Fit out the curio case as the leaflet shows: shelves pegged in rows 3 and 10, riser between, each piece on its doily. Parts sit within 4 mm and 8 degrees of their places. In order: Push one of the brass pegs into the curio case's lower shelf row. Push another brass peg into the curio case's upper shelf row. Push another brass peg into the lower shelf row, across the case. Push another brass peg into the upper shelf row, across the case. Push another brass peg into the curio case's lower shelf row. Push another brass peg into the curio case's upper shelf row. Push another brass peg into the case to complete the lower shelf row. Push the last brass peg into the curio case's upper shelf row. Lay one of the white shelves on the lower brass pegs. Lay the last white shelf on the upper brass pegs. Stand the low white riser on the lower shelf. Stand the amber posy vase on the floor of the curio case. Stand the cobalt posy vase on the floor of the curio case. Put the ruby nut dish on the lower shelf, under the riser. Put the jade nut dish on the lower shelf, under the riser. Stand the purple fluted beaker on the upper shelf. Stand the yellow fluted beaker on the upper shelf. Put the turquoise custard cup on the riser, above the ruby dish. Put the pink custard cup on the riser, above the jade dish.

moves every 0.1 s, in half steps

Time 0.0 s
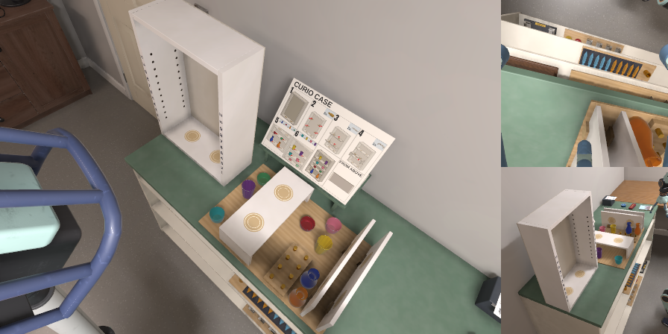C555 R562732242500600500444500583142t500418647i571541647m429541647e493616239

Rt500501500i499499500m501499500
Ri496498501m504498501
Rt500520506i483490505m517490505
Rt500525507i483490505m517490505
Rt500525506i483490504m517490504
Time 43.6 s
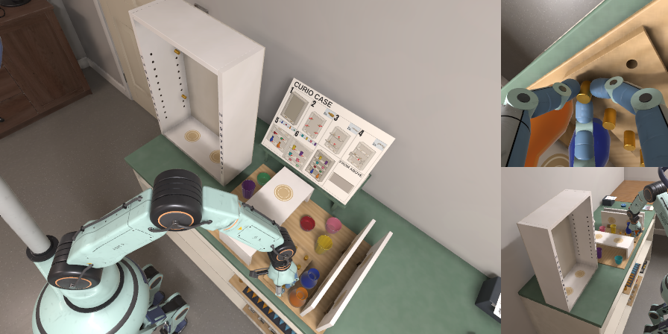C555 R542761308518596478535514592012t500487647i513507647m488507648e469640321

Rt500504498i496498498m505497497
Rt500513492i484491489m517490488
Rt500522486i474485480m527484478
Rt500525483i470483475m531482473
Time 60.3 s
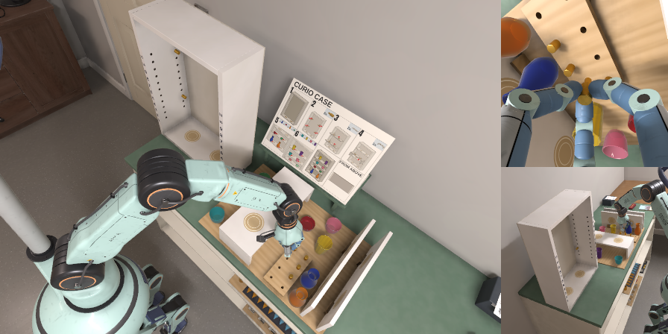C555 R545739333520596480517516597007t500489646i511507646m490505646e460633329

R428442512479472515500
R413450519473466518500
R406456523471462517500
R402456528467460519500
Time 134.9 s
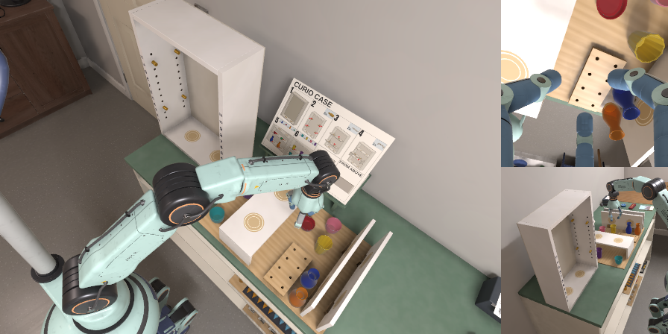C555 R553714351500600500566500425051t500467647i529517647m471517647e472636321

B493466510
B493464511
B493463511
B493462511
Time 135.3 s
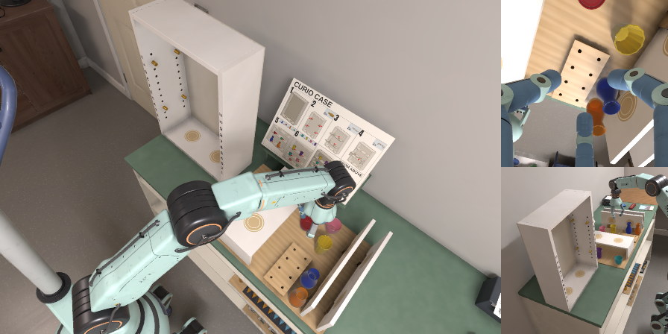C555 R561714344500600500568500427051t500467647i529517647m471517647e482636311

B493462511
B493462511
B493462512
B493463512
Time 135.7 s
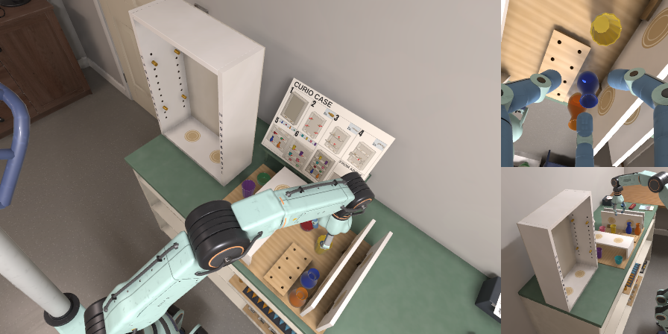C555 R571714336500600500571500429051t500467647i529517647m471517647e493636300

B493465511
B493466510
B494468509
B494470509
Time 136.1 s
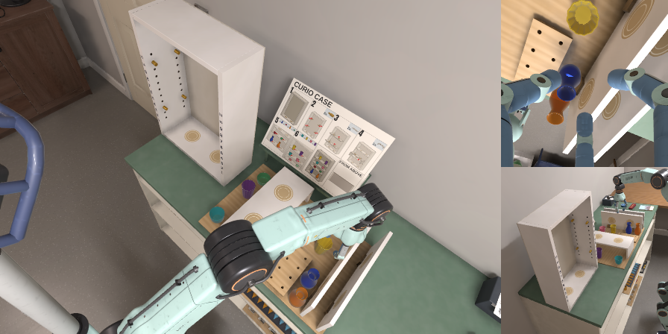C555 R579714329500600500573500431051t500467647i529517647m471517647e502636291

B495473508
B495476507
B496479506
B497482506
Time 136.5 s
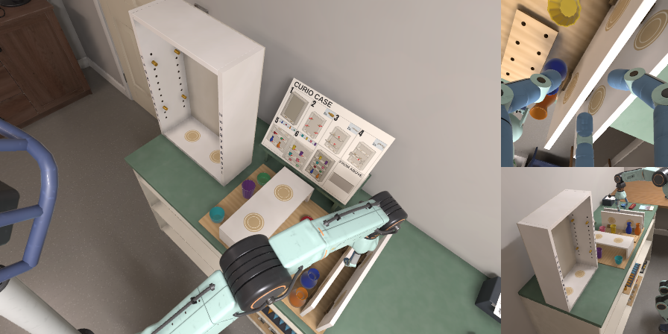C555 R586714324500600500574500433051t500467647i529517647m471517647e510636284

B497486505
B498490503
B499494502
B499497501
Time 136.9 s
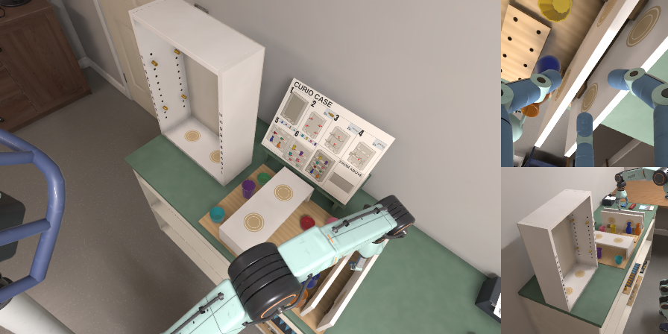C555 R588714322500600500575500434051t500467647i529517647m471517647e513636281

hold
hold
hold
hold
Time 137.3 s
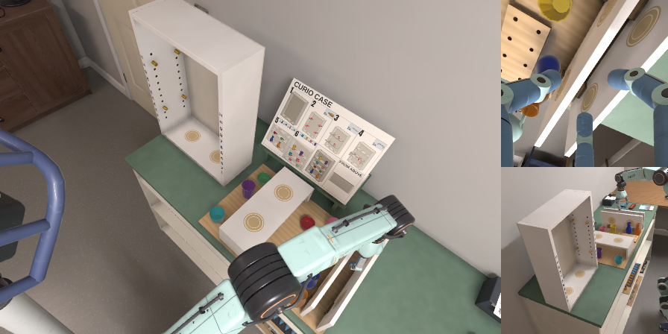C555 R588714322500600500575500434051t500467647i529517647m471517647e513636281

R502514499
R503530496
R504546494500502500500
R504554494
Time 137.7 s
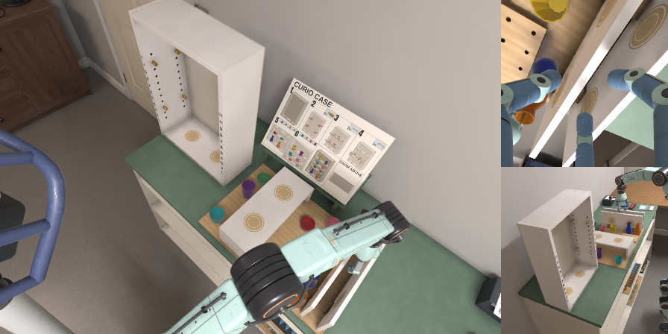C555 R589722321500600500575500433051t500467647i529517647m471517647e514637281

R503562496
R504566498
R502570499
R500570500
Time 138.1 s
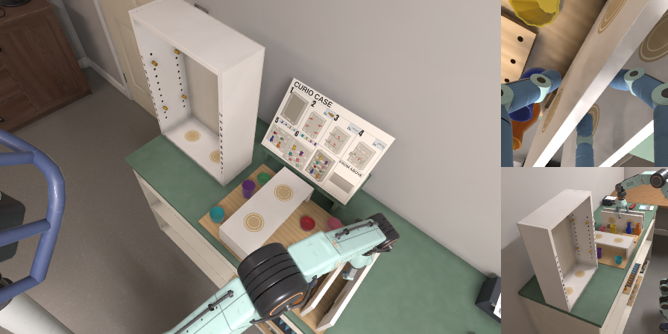C555 R589737321500600500575500433051t500467647i529517647m471517647e517641283

R498566501
R497556504
R496544505
R496528505
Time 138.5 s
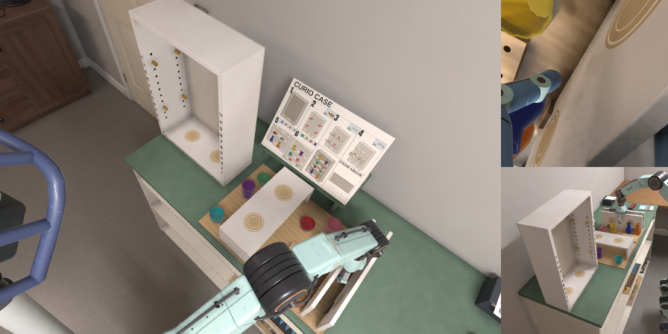C555 R589748321500600500575500433051t500467647i529517647m471517647e520645285

R496516502
hold
hold
hold
Rt500510503i492496500m507495500
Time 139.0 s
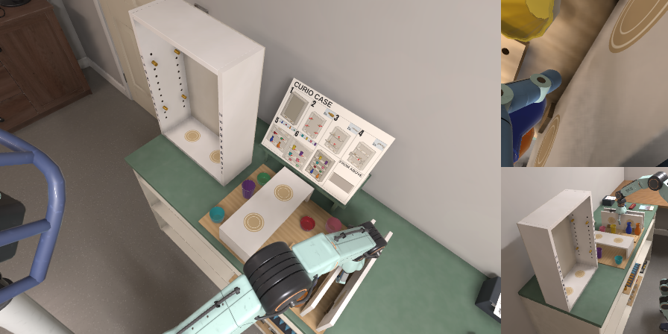C555 R588749321500600500575500433050t500467647i529517647m471517647e520646285

Rt500517498
Rt500520495i494496499
Rt500522492m504498499
Rt500518493
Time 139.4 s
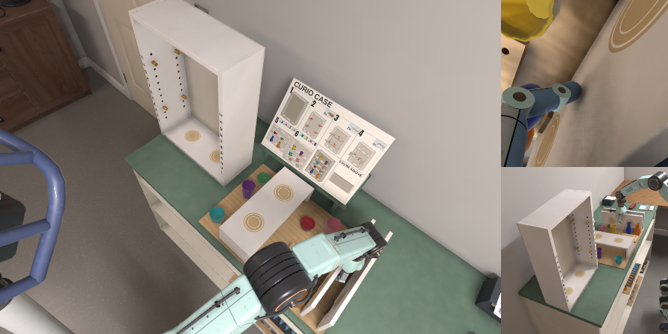C555 R588749321500600500575500433026t500490644i522514647m478514647e520646285

Rt500516494m503498499
Rt500515495i499496500m503495499
Rt500515494i498493499m503492498
Rt500517492i497489498m503489497
Rt500517491i496486497m504486496
Ri496483496m505483495
hold
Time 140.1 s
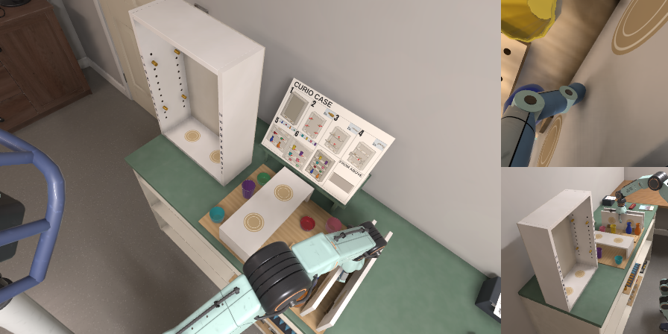C555 R588749321500600500575500433024t500493645i522515648m478515647e520646285

R502498499
R502488499
R502472499
R499448498
